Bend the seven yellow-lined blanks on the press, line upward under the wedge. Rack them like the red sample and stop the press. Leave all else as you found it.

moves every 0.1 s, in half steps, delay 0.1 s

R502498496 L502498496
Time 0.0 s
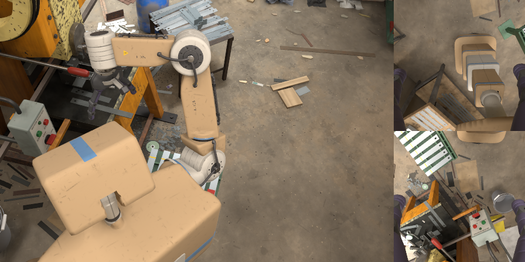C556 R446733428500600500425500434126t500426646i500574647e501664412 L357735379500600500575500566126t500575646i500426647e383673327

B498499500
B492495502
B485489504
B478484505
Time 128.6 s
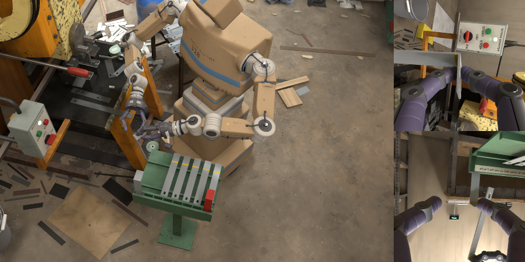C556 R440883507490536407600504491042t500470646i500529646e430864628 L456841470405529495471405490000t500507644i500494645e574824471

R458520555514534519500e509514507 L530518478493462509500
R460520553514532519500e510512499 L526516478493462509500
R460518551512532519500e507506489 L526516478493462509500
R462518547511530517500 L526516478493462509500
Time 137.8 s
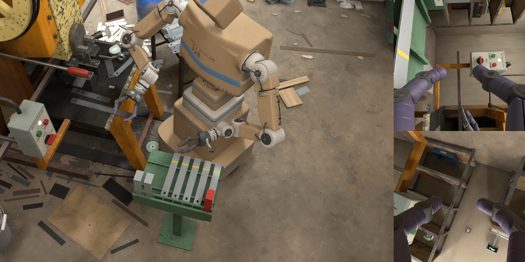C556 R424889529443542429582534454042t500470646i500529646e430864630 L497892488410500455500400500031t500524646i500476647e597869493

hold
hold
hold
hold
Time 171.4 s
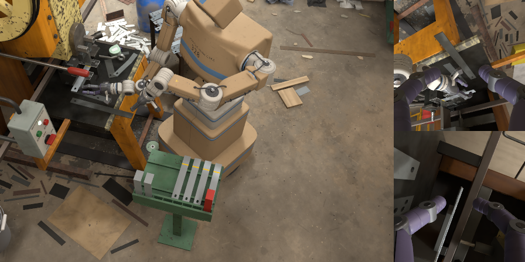C556 R369909583400509497493405470030t500477646i500523647e466886628 L446872532459588524436491423046t500532646i500469647e522813501

R461506511502500500500t500506500i500494500
R463506511t500506500i500494500
R469504509t500506500i500494500
R478504504500500498500t500506500i500494500
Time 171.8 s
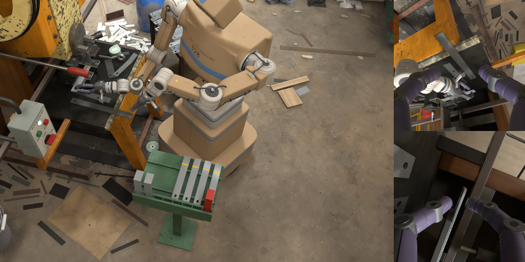C556 R362909586400508497493405469016t500484646i500516647e462885627 L446872532459588524436491423046t500532646i500469647e522813501

R486504501t500506500i500494500
R492504501t500506500i500494500
Rt500506500i500494500
Rt500501500i500494500
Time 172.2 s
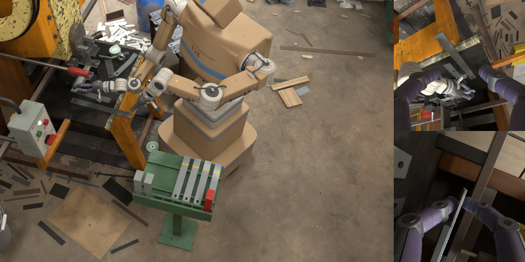C556 R359909586400509497492405469002t500491647i500510647e460884627 L446872532459588524436491423046t500532646i500469647e522813501

Rt500511494i500484492
Rt500522487i500469480
Rt500530480i500460469
Ri500462470
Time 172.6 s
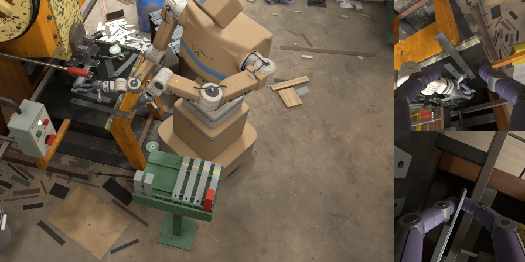C556 R359909586400509497492405469000t500493646i500507646e460884627 L446872532459588524436491423046t500532646i500469647e522813501

Rt500529481i500461470
Ri500461471
hold
hold
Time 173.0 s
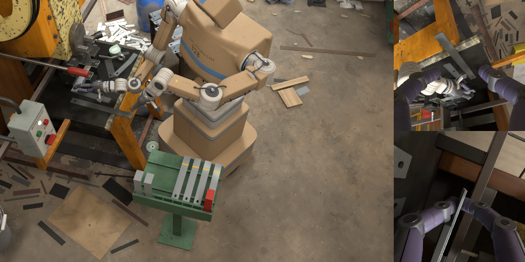C556 R359909586400509497492405469000t500493645i500506646e460884627 L446872532459588524436491423046t500532646i500469647e522813501

R500502498510500497500 Lt500496500i500505500
R504500496516502497500
R510500495512502497500 Lt500496500
R516500495506502498500 Lt500497500i500505499
